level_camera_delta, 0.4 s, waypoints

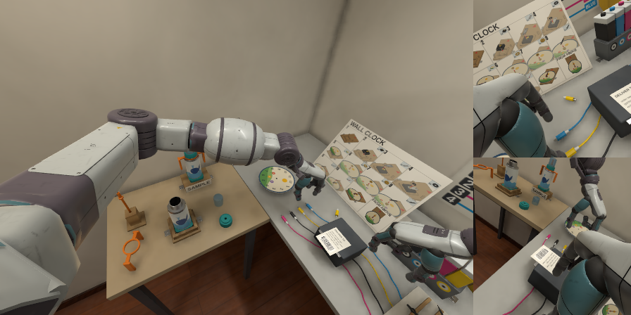R 425 555 207, -10 99 -9, -61 1 80, 49, tips 21 8 153, 21 102 155, 9 54 93. L 280 600 468, 4 99 -13, -95 -1 -31, 35, tips 21 -19 153, 21 -95 155, 9 -55 93. Base. Camera 718, 0 66 75, 100 0 0

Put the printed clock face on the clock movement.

R456507560502542500482t500511500i501489500m500500500 L471506570500503500495t500495500i501505500m500500500 B500500500
